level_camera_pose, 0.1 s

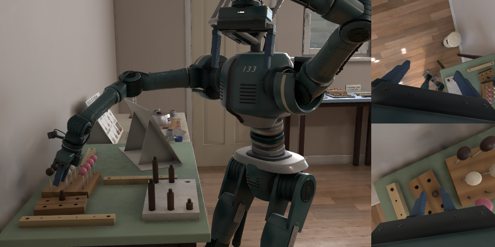R -436 471 1323, -40 92 6, 14 0 99, 34. L 121 59 918, -11 98 -18, -88 -1 47, 110. Base. Camera 567, 0 21 98, 100 2 0
R391618581460592506514500599034 L530515479489598482412499547110 B500500500

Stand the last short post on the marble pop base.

R391619581460592506514500599034
